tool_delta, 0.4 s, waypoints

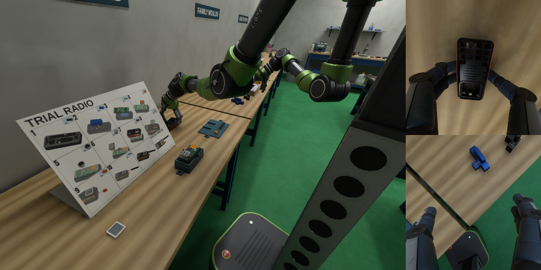R 324 324 1082, -19 88 43, 92 0 40, 126, tips 0 -75 146, 12 74 147, -12 74 147. L -145 457 855, 0 100 0, -94 0 33, 44, tips 0 30 144, 12 -32 147, -12 -32 146. Base. Camera 478, 3 52 85, 100 -6 0

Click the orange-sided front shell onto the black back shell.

Ri500500500m500500500 L504496451491494501485t500465484i500532489m500532489 B500500500
